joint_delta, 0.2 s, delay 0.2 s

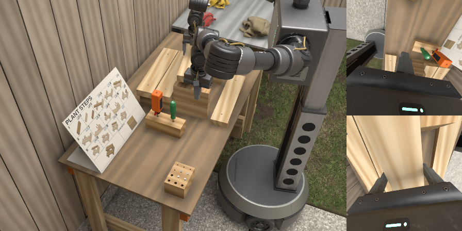R joints 104 15 -112 106 -69 8 93, 489 -117 244, 0 0 -100, -100 6 0, 89. L joints 120 43 -117 130 -72 13 70, 423 288 315, 1 0 -100, 97 -23 1, 0. Torso joints 800. Base. Camera 319 1454 1338, 13 -70 -70, -98 -17 0

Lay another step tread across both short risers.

R476448490457521489573484 L500500500502501498503500 T501 B500500500
